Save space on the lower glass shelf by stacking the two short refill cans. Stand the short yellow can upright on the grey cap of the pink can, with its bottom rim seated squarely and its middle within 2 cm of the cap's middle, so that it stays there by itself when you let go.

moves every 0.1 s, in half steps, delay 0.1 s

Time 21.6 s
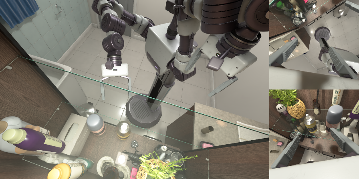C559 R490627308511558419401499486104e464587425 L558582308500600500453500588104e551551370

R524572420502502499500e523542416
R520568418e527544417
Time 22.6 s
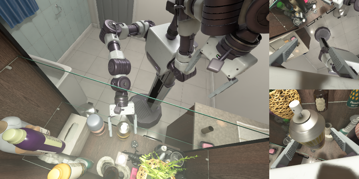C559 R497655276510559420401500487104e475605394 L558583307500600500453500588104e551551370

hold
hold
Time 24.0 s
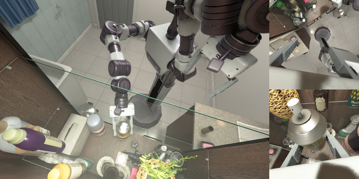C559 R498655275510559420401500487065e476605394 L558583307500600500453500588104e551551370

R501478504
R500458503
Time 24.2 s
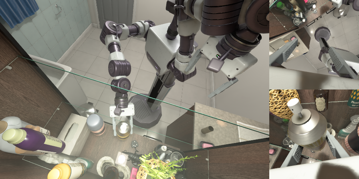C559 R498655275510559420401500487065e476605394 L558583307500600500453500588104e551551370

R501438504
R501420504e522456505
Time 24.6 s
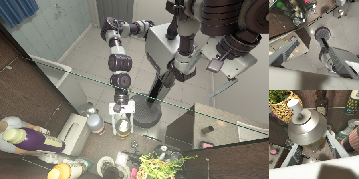C559 R497644275510559420401500487065e478599395 L558583307500600500453500588104e551551370

R498390504e537450503
R482398507
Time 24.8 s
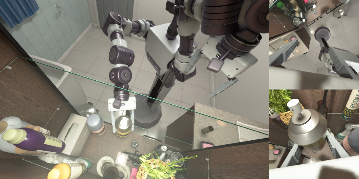C559 R497634275510559420401500487065e481593395 L558583307500600500453500588104e551551370

R455416511
R426440515
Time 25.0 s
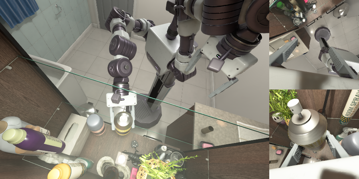C559 R496623276510559420401500487065e485588396 L558583307500600500453500588104e551551370

R404466520
R402488519
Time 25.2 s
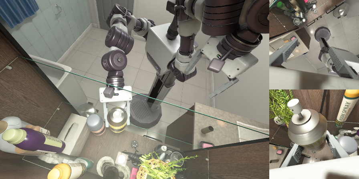C559 R490617277510559420401500487065e485587397 L559583307500600500453500588104e551551370

R412498519
R432498515
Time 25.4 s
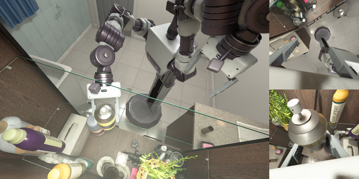C559 R479616278511559420401500487065e483588398 L558583307500600500453500588104e551551370

R453498513
R471498509
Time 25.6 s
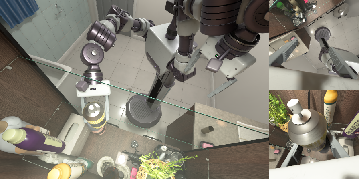C559 R471616280511559420401501487065e482589398 L558583307500600500453500588104e551551370

hold
hold
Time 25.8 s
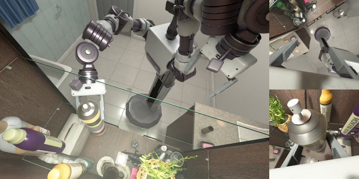C559 R468616280510559420401500487065e482590398 L558583307500600500453500588104e551551370

hold
hold
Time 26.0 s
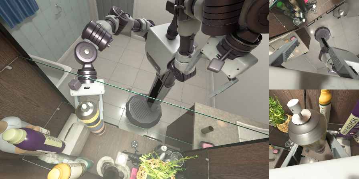C559 R468616280510559420401500487065e482590397 L559583307500600500453500588104e551551370

hold
hold
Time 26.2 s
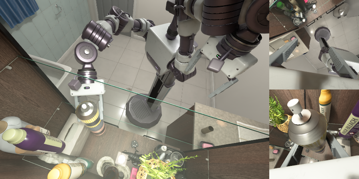C559 R468616280510559420401500487065e482590397 L558583307500600500453500588104e551551370

R502498509
hold
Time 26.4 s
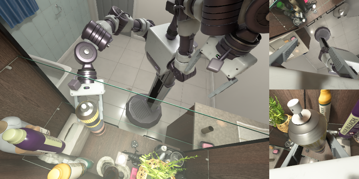C559 R467616280510559420401500487065e482590397 L558583307500600500453500588104e551551370

hold
hold
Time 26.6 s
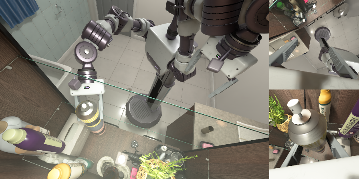C559 R467616280510559420401500487065e482590398 L558583307500600500453500588104e551551370

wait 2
R504502505
R505506503
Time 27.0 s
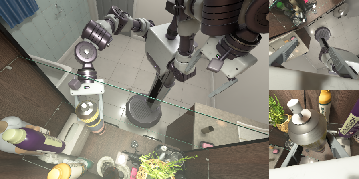C559 R467616280510559420401500487065e482590398 L558583307500600500453500588104e551551370

R505508503
R504508505
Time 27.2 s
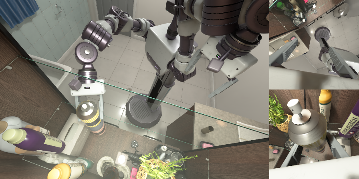C559 R468616280510559420401500487065e481590398 L558583307500600500453500588104e551551370

R502508506
R501510504
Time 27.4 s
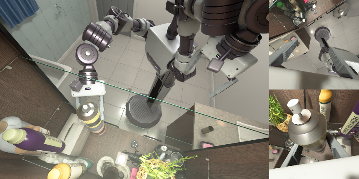C559 R468617280510559420401500487065e481590398 L558583307500600500453500588104e551551370

R502498506
R501498504
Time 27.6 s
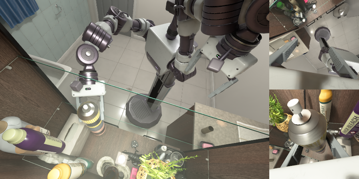C559 R468618280510558419401500487065e480590398 L558583307500600500453500588104e551551370

hold
hold
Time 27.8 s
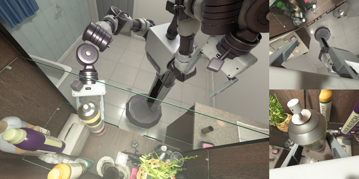C559 R468618280510559420401500487065e481590398 L558583307500600500453500588104e551551370

R502498506
hold
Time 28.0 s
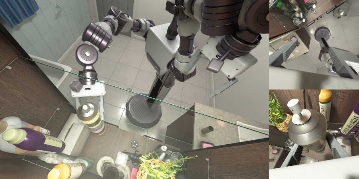C559 R468618280510559420401500487065e481590398 L558583307500600500453500588104e551551370

R502498506500500500521
hold
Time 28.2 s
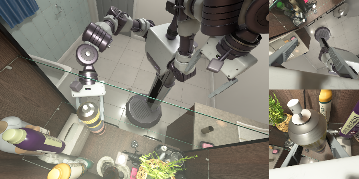C559 R468618280510559420401500487065e481590398 L558583307500600500453500588104e551551370

hold
hold
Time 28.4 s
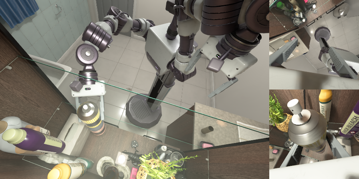C559 R468618280510559420401500487070e481590398 L558583307500600500453500588104e551551370

hold
hold
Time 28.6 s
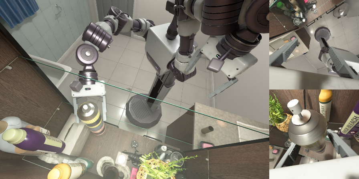C559 R468618280510559420401500487086e481590398 L558583307500600500453500588104e551551370

R501498507500500500518
R499498521
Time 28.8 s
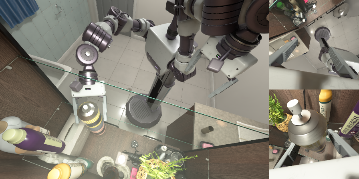C559 R468618280510559420401500487086e481590398 L558583307500600500453500588104e551551370

R498498541
R492498572
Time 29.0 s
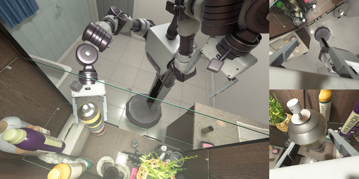C559 R468618281510559420401500487093e480590399 L558583307500600500453500588104e551551370

R488498598
R487498612
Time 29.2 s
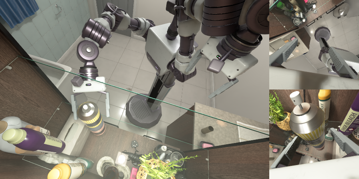C559 R467618286510559420401500488104e474589406 L558583306500600500453500588104e551551370

R488500617e440496610
R493500597500500500500e457498593
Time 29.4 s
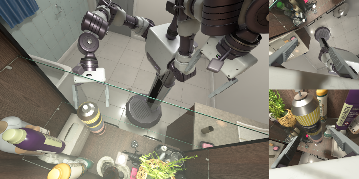C559 R466617297510559420401500488104e467588417 L558583307500600500453500588104e551551370

R496500573
R500500541
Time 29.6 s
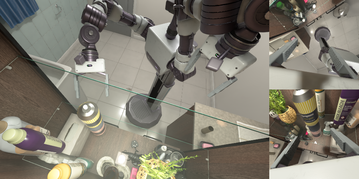C559 R464618308509558419401500488104e462588427 L558582307500600500453500588104e551551370

hold
hold
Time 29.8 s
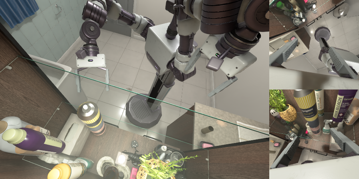C559 R464618313509558419401500488104e460588432 L558582307500600500453500588104e551551370

hold
hold
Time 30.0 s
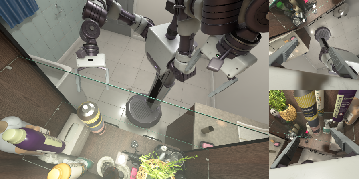C559 R464618313510559419401500488104e460588432 L558582307500600500453500588104e551551370

hold
hold
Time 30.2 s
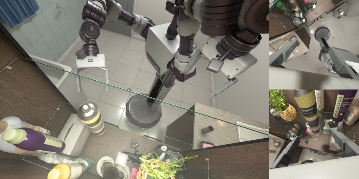C559 R464618312510559420401500488104e460588432 L558583307500600500453500588104e551551370

hold
hold
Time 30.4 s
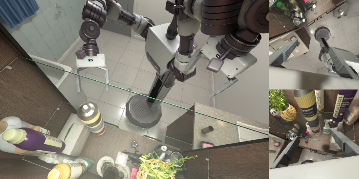C559 R464618313510559420401500488104e460588432 L558583307500600500453500588104e551551370

hold
hold
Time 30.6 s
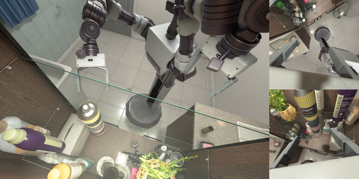C559 R464618313510559420401500488104e460588432 L558583307500600500453500588104e551551370

hold
hold
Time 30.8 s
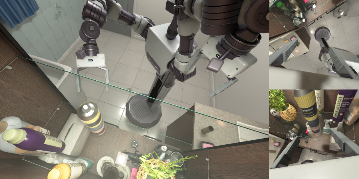C559 R464618313510559420401500488104e460588432 L558583307500600500453500588104e551551370

hold
hold
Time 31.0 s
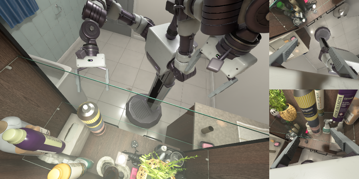C559 R464618313510559420401500488104e460588432 L558583307500600500453500588104e551551370

hold
hold
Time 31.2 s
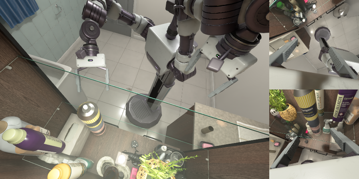C559 R464618313510559420401500488104e460588432 L558583307500600500453500588104e551551370

hold
hold
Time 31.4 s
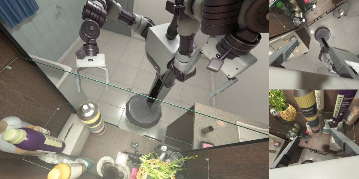C559 R464618313510559420401500488104e460588432 L558583307500600500453500588104e551551370

done
